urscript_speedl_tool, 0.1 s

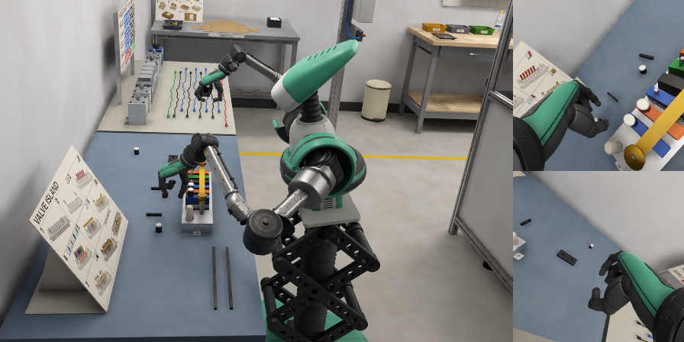R -143 673 1978, 0 100 -2, -100 0 -9, 16, tips 17 25 106, 17 68 108, 7 44 74, -10 40 66, -21 39 59. L -207 791 1435, 0 100 0, 97 0 -25, 18, tips 16 -24 124, 15 -70 125, 6 -43 74, -10 -40 66, -21 -39 59. Base. Camera 897, 3 44 90, 100 -7 0

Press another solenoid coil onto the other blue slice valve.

speedl(in_tool([0.000, 0.000, 0.000, 0.00, 0.00, 0.00]), a=5) # right
rq_move(213) # right
set_thumb([0.000, 0.000, 0.000]) # right
set_index([0.000, 0.000, 0.000]) # right
set_middle([0.000, 0.000, 0.000]) # right
set_ring([0.000, 0.000, 0.000]) # right
set_little([0.000, 0.000, 0.000]) # right
speedl(in_tool([-0.143, -0.045, 0.122, -0.02, -0.04, -0.03]), a=5) # left
rq_move(207) # left
set_thumb([0.000, 0.000, 0.000]) # left
set_index([0.000, 0.000, 0.000]) # left
set_middle([0.000, 0.000, 0.000]) # left
set_ring([0.000, 0.000, 0.000]) # left
set_little([0.000, 0.000, 0.000]) # left
set_base([0.000, 0.000, 0.00])
